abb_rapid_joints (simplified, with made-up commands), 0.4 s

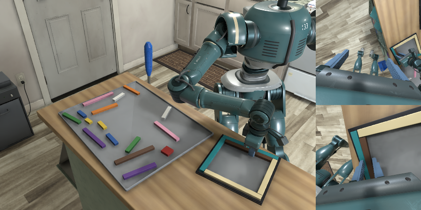R joints 55 47 -59 102 -98 99 1, 423 -212 888, -17 15 -98, 72 -66 -22, 24. L joints 125 17 -105 71 -57 97 -128, 497 79 1182, 0 0 -100, 0 -100 0, 110. Torso joints 395. Base. Camera 1068 -653 1602, -80 12 -59, 14 99 0
T_ROB_R: MoveAbsJ [55.5,47.5,-58.8,102.0,-98.4,98.7,0.9], v10, fine, tool0;
T_ROB_R: g_MoveTo 24.1;
T_ROB_L: MoveAbsJ [125.2,17.0,-105.2,71.1,-57.1,97.4,-128.3], v10, fine, tool0;
T_ROB_L: g_MoveTo 110.0;
Set_torso [395.4];
Set_base [0.0,0.0,0.0];

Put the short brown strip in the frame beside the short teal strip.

T_ROB_R: MoveAbsJ [56.6,48.5,-57.7,102.8,-96.8,100.1,2.2], v40, fine, tool0;
